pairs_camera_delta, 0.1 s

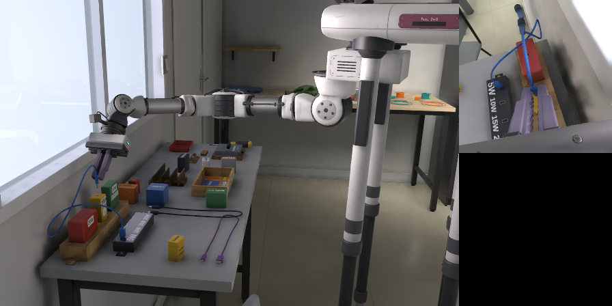R -361 60 1276, -17 88 -45, -98 -9 19, 8. Base. Camera 1400, 1 -96 -27

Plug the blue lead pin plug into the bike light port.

position x=+0 y=+11 z=+2 rotation rx=+0.0 ry=+0.1 rz=+0.1 grip=-8 | base forward=+0 left=+0 turn_left=+0.0
